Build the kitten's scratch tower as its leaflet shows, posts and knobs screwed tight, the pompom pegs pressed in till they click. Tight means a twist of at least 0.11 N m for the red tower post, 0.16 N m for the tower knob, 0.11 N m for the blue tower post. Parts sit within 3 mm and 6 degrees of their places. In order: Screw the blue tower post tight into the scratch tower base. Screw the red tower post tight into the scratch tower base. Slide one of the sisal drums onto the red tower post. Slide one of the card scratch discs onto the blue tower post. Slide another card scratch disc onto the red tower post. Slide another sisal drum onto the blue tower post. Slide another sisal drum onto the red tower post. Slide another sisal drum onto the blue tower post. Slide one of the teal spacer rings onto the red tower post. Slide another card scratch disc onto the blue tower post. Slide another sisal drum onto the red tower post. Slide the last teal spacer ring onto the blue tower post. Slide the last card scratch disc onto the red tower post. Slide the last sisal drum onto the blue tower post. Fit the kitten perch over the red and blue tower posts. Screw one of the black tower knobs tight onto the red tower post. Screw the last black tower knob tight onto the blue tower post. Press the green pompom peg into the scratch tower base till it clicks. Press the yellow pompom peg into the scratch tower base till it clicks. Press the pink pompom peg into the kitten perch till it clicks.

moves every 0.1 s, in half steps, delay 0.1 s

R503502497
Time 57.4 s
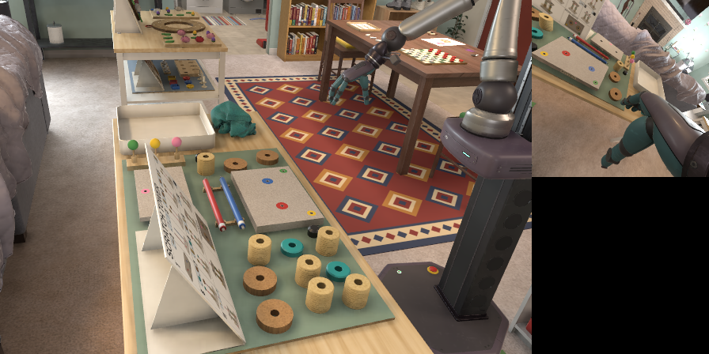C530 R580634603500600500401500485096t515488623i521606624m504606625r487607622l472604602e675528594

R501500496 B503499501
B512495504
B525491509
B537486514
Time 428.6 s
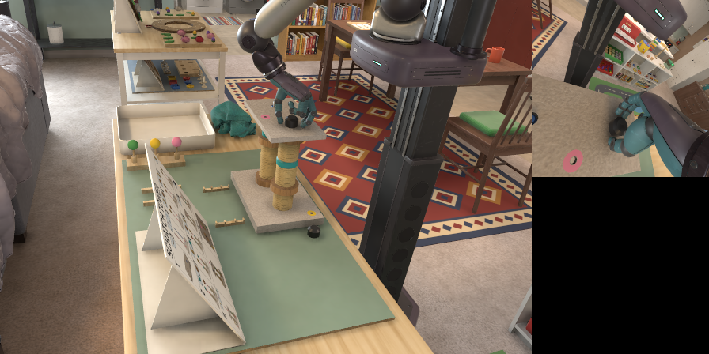C530 R525618519500600500600500501044t515517624i524576625m506576625r490540566l479539560e552503494

hold
hold
Rt500510500i500491500m501490500
R501500502500500500500t500512500i500488500m501488500
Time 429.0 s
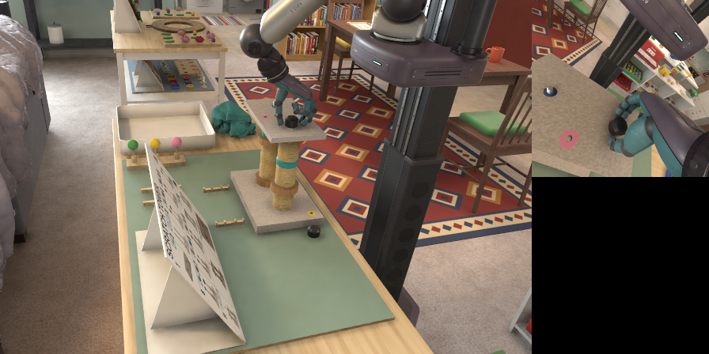C530 R525618519500600500597500525044t515517624i524576625m506576625r490540566l479539560e557504490

Rt500503500i499499500m500499500
Rt501507498i499500499m499499498r500500499l500500499
Rt501514496i499497498m499496497r500500497l500500497
Rt501518495i499492498m500493497l501500497
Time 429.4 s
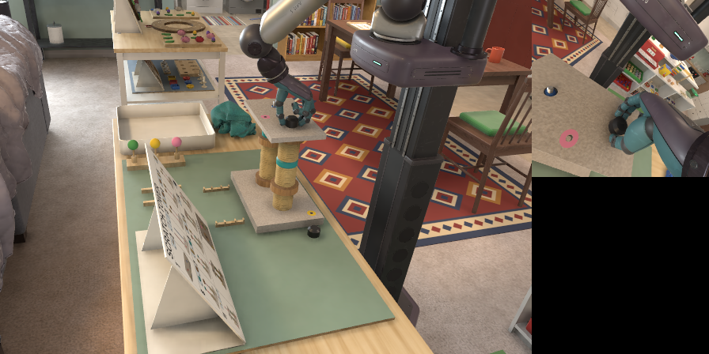C530 R525618519500600500597500526032t515523624i523570625m506570625r490540565l479539559e557504490

Rr500500497
Rt501517496i499492499m500492498r500500497l501501497
hold
Rr500500497
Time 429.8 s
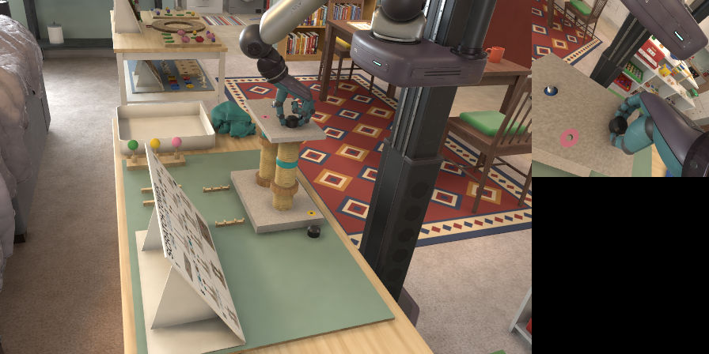C530 R524619519500600500597500526029t515525624i523569625m506569624r490540561l479540556e557504490

Rm500494498r500501497l500500498
hold
Rt502518495r500501497l500500498
hold
hold
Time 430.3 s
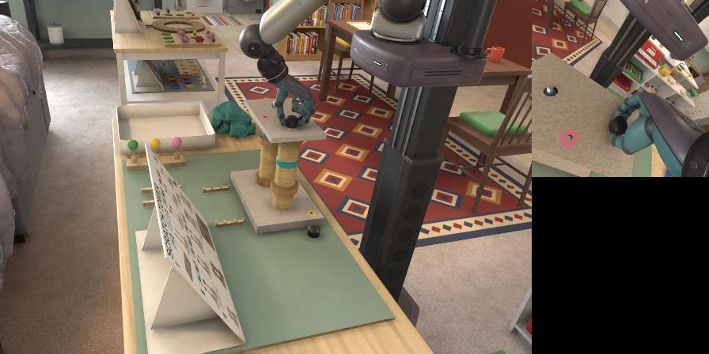C530 R525618519500600500597500525029t515524624i523568625m506568624r490541558l479540553e557504490

Rt503524493i499490498m500491497r499501499l500501499
Rt503529490i499488496m500488496
Rt503531489i498486496m500486495r500502499
Ri498486496l500501499
R503498503500510500500t504531489
R503498503500532500500
R503498503500556500500
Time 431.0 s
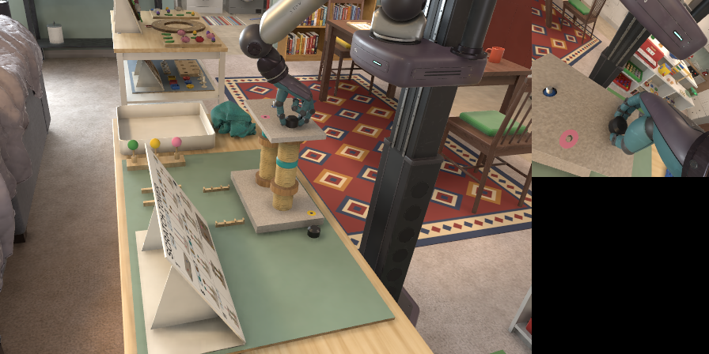C530 R525618519500600501597500523028t515525624i524568625m507568624r490543556l478542551e557504490

R503498505498572499500
R503498505498578499500
R501498502498578499500
R503498503500578500500
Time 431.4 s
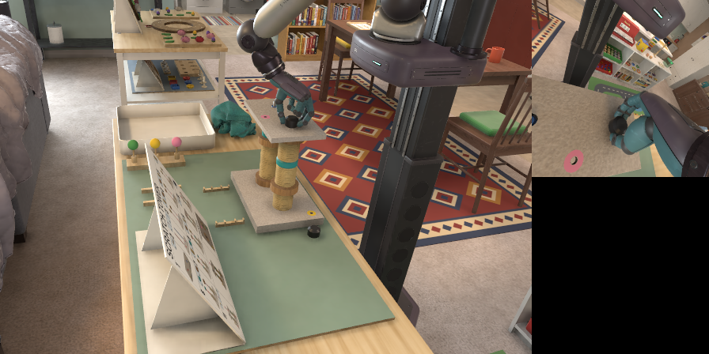C530 R525618519500600500598500483028t515525624i524567625m507568624r490543556l478542551e551503494

R503498503500576500500
R503498503500578500500
R501498502498578499500e482490520
R501498502498578499500
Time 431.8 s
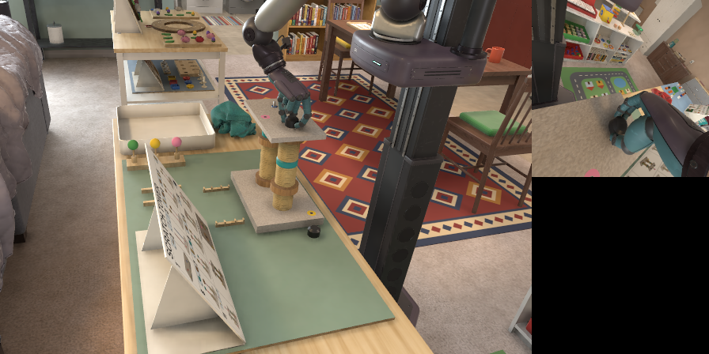C530 R525618519500600501581500441028t515525624i524567625m507568624r490543556l478542551e547501498

R501498504500578500500
R501498504500578500500
R501498502500578500500
R501498504499578502500
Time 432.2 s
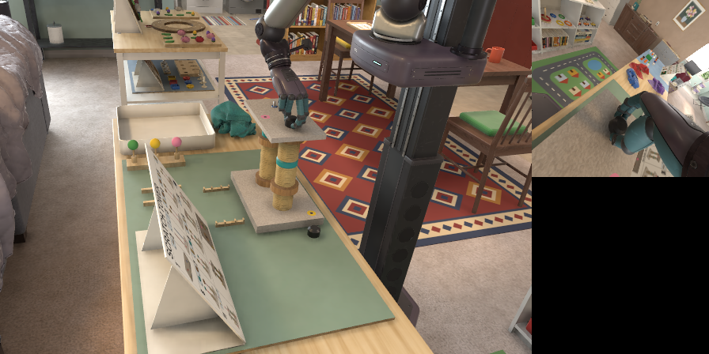C530 R525618519501600500547500412028t515525624i524568625m507568625r490543556l478542551e545499501

R503498503499576502500
R503498503499576502500t504530490m499487496e508482508
R501498502500576500500
R501498504500576500500t505531489m499486495
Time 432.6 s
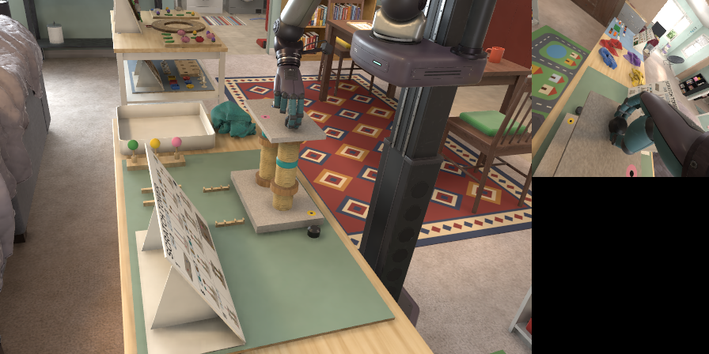C530 R525619519500600500503500400028t515525624i524568625m506568625r490543556l478542551e545495504

R501498502500576500500
R501498502500576500500t504528490i498487496m500487495e527484493
R503498503500576500500t503530489i498485496m500486495
R503498503499576502500
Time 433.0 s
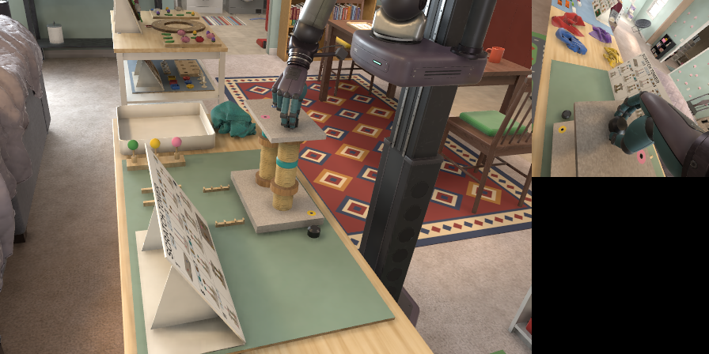C530 R525618518501600500459500409028t516525624i524568625m506568625r490543556l478542551e548492505

R503498503499576502500e549486480
R501498504502576501500
R501498502502576501500
R501498502500576500500
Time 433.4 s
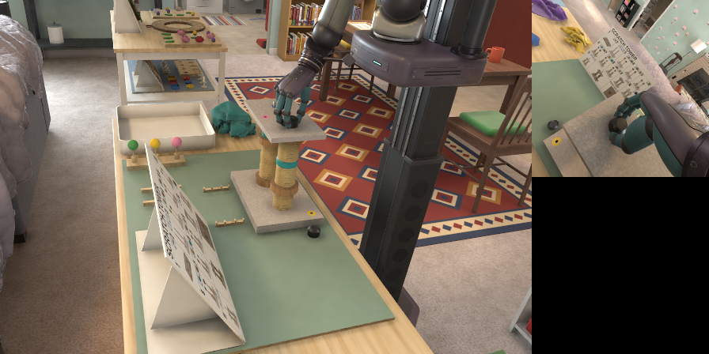C530 R525618519500600500423500436027t516526624i524568625m506568625r490543556l478542551e555490502

R503498503500576500500t502525492i498488496m499489496e579490469
R501498504500576500500
R501498504502578501500t502524492
R501498504502578501500t501521494i498489497m500490497
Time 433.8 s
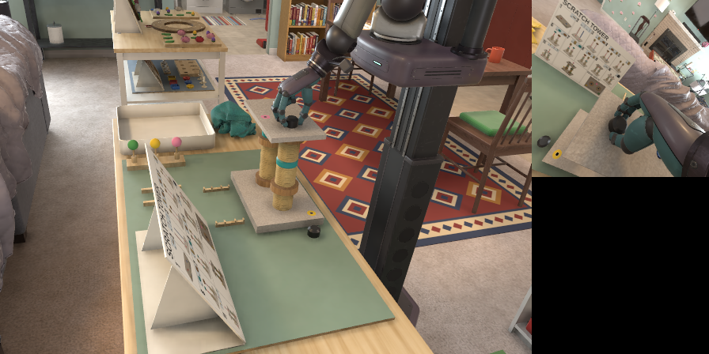C530 R525619518500600499403500476028t517526624i524568625m505568625r490543556l478542551e567488497

R501498504502578501500
R501498504500576500500
R501498504500576500500
R503498505500576500500
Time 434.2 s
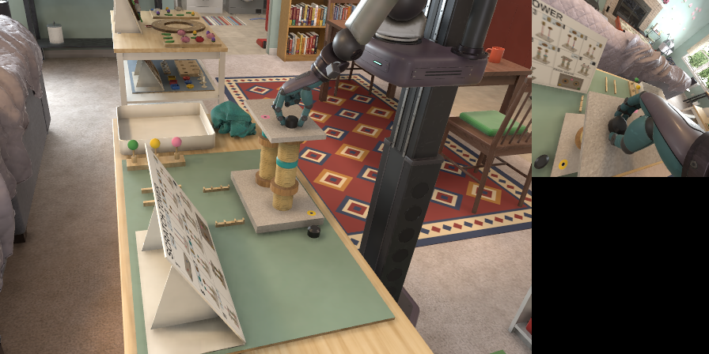C530 R525619519500600500402500522028t517525624i524568625m506567625r490543556l478542551e584489492

R503498503500576500500t500524492
R501498502499576502500t500527491i498487497m500490496e627612451
R501498502500576500500t500530490i498486496m500488495
R501498502502576501500t500524493i498489497m500491496
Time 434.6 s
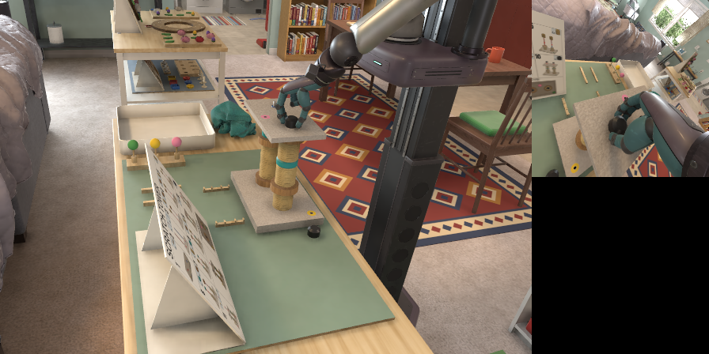C530 R525619518500600499422500563028t517525624i524568625m506567625r490543556l478542551e605503483

R501498504502576499500t500525492i498488497m500490496
R501498504500576500500t501523493i498489497
R501498504500576500500
R503498505500576500500t501526491i499487496m500489495
